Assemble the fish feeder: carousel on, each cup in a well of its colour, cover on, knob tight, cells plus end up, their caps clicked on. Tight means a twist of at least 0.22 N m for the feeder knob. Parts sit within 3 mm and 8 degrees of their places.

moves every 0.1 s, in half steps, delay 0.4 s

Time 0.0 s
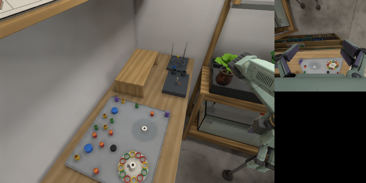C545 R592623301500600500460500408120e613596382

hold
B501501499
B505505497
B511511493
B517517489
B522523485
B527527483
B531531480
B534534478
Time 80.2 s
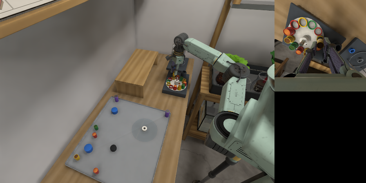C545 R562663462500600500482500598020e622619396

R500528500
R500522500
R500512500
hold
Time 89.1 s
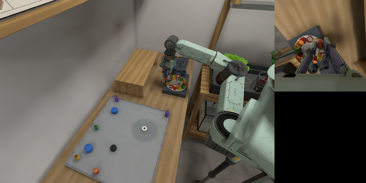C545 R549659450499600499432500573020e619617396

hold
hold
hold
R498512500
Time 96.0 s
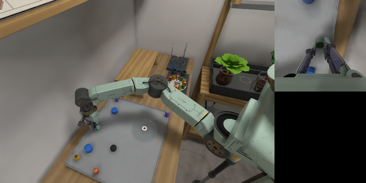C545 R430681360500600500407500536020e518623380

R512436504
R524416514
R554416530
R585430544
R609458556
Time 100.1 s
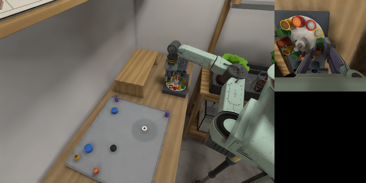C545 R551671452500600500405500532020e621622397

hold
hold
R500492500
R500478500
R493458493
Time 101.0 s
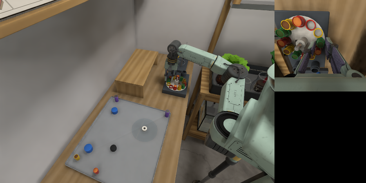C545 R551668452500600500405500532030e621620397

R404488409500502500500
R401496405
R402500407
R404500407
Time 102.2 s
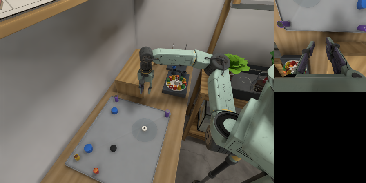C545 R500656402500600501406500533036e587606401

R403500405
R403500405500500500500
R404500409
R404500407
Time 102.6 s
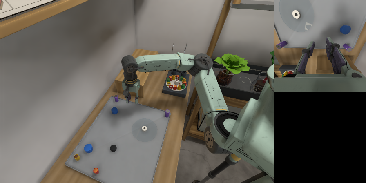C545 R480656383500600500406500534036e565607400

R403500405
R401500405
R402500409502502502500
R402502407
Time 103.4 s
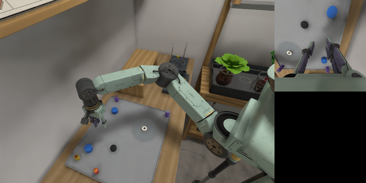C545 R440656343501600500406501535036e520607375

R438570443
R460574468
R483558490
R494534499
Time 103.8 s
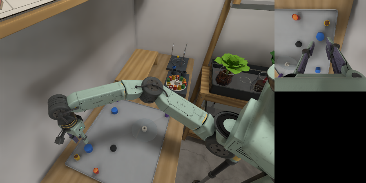C545 R421660324501600500406501535036e503614353

R500514502
R500504502
hold
R500500502
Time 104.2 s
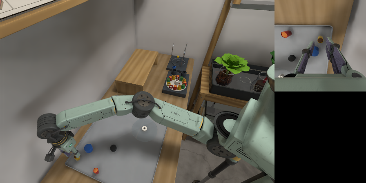C545 R415673317501600501406500535036e499620348

hold
R500502502
R500508500
R500518500
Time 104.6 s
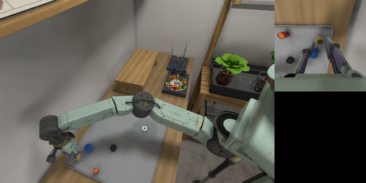C545 R415674317500600500406500535036e499621348

R500528500
R500532500
R500524500
R500514500500502500480
hold
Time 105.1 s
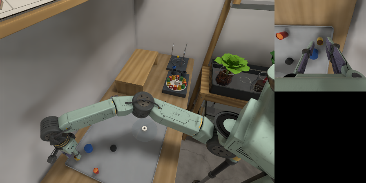C545 R415677317500600501406500535036e499622349

hold
hold
hold
hold
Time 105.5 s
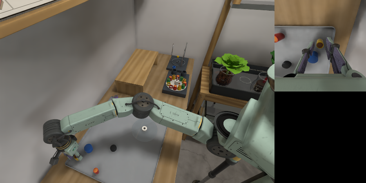C545 R414681317500600501407500536031e499624350

R500498500
R500484500498500500495
R502464502498498500500
R511436510500496500500
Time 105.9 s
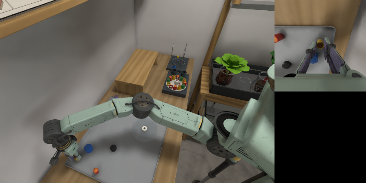C545 R414681317500600501407500536020e499624350

R523414522502494500500
R548414545500494500500
R573432567500492500500
R591460586498492498500
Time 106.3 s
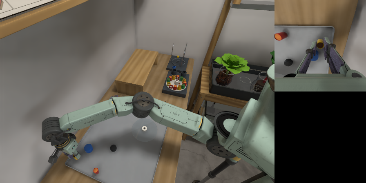C545 R415676318500600500406500535020e499622350

R600482591498490498500
R604496594498490498500
R607498596500490498500e606482592
R605500596501490496500e608488580
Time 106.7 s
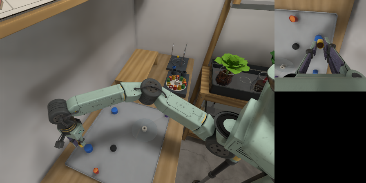C545 R429660331499600500404499529020e511611366

R603502596501488496500e609494570
R605502596498488498500
R605500596498488498500
R603500596498488498500
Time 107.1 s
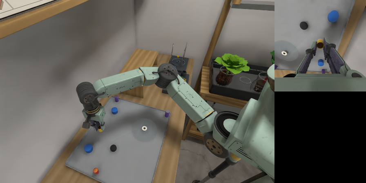C545 R447659348499600500403498523020e527608382

R603502596500488498500
R603502596500488498500
R603500596500486498500
R603502596500486498500
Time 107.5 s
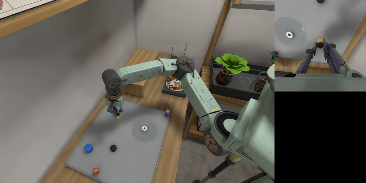C545 R468659368499600500401499515020e551608396

R605502598500488498500
R603500596500488498500
R605502596500488498500
R604502594500488498500
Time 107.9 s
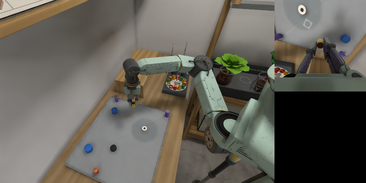C545 R492659390499600500400499505020e581612403

R605500596500490500500e588510480
R605500598500490500500e583486470
R603500596500490498500e571486470
R602502593502490498500
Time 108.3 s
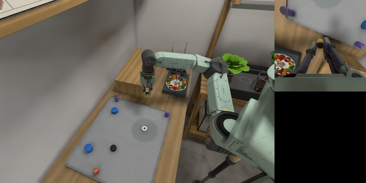C545 R513659410500600500400500496020e601617403

R596504589502492500500
R587506581502492500500
R571510565500494498500
R544514543500496498500
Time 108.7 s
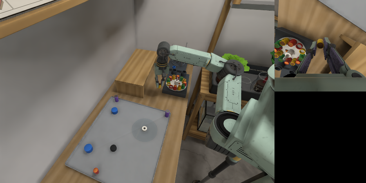C545 R534659430500600500401500489020e617617397

R523518522502496498500
R507512507
R502506502
hold
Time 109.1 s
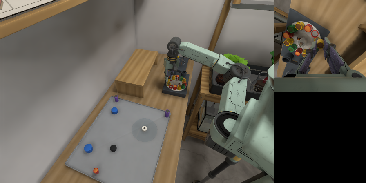C545 R549661443500600499401500485020e622620396

hold
R498512500
R498524502
R498532502
R500530500
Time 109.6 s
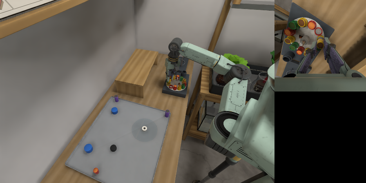C545 R550663445500600501401500483020e624621395

R500526500
R500522500
hold
R500504500
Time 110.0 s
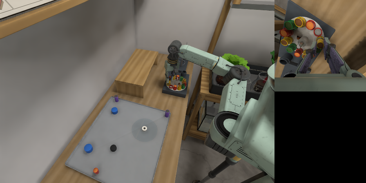C545 R550668445500600500401500483020e624624396

hold
hold
R500500500500500500510
hold
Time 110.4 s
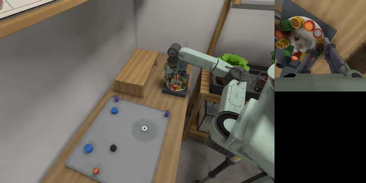C545 R550671445500600500401500483020e624625396

hold
hold
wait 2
R500492500
R500478500
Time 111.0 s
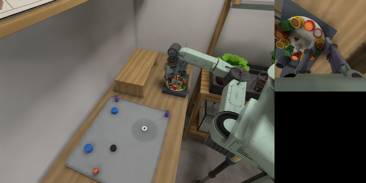C545 R550671445500600501401500483030e624625396

R494462489
R480450473498498500500
R457452447500496500506
R437466420500496500500
R423482400500496500500
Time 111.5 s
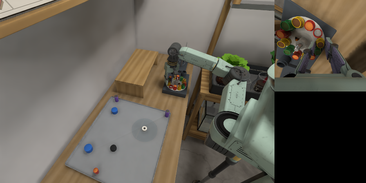C545 R550669445500600501401500483030e624624396

R418492393498494500500
R418498393498494500500
R418500395498494502500
R418500393498494502500e443476514
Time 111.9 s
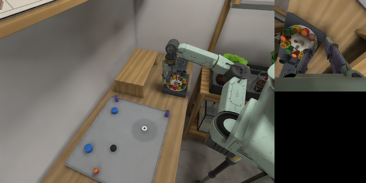C545 R540660432500600501402500481036e620618396

R417500391498494500500
R418500393500494500500
R415500391500494502500
R417500391498492502500
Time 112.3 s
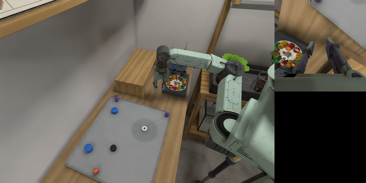C545 R526659413500600501403500477036e613616399

R417500391498492502500
R416502393498492500500e390502508
R416500393500494500500e380508503
R417500391500494502500
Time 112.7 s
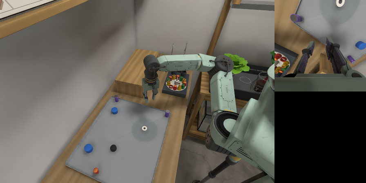C545 R509659390500600501404501473036e598610401

R419500391500492502500
R418500395498492502500
R416500395498494502500e376514466
R418500395500494502500e376524460
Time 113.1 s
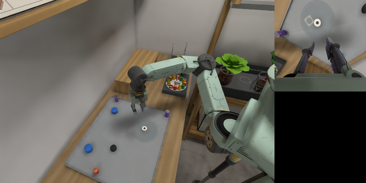C545 R490659365501600501405501468036e569608401

R418500393500494502500
R419500391500494502500
R416502393500494502500
R416508395500494502500
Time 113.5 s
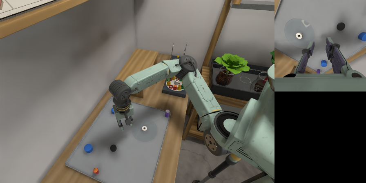C545 R476659346501600500407501464036e550608396

R419518400500494502500
R430536409500494502500
R444558429
R466564459500496502500
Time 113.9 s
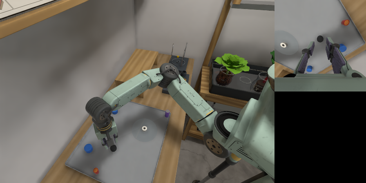C545 R459659323501600500409501459036e526609382

R484552484
R494534497
R498516502
hold
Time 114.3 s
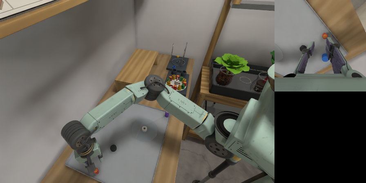C545 R444668303501600501410501456036e508615364

hold
hold
R500508500
R498518500
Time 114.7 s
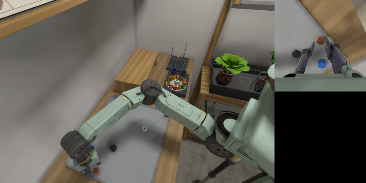C545 R443674301500600500411500455036e507617364

R498528500
R498530500
R500524500
R500514500500500500480
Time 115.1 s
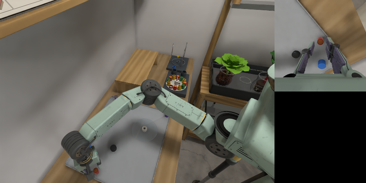C545 R443676301500600500411500455036e507618364

R500506500
hold
hold
hold
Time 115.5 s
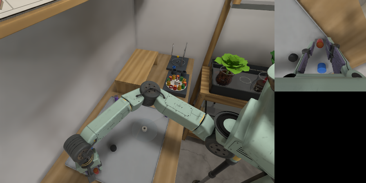C545 R442680301500600500411500455036e507620364

hold
R500498500
R500484500500500500495
R502466502
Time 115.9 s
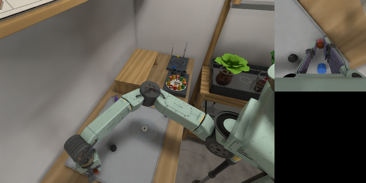C545 R442681301500600500411500455020e507620364

R507440509
R517420521
R536418544
R557430569
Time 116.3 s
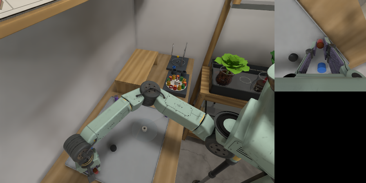C545 R442679301500600500411500455020e507620364

R574456587
R583476599
R586492603
R586498605
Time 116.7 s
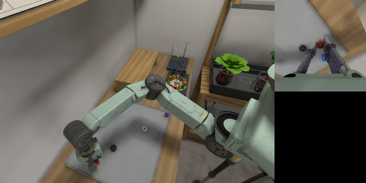C545 R449662310499600500411499455020e515611371

R586502605
R586502603500498498500
R588502604
R586502601
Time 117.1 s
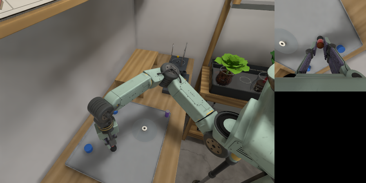C545 R466659331499600500411499455020e535610389

R588502606
R588502606
R588502606e623522518
R584502603e625496500
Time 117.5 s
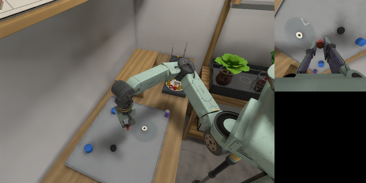C545 R484659352499600500411499454020e559613401

R584500603e621490489
R588500606500498498500e617500485
R586500603e609492475
R584502603e599496472
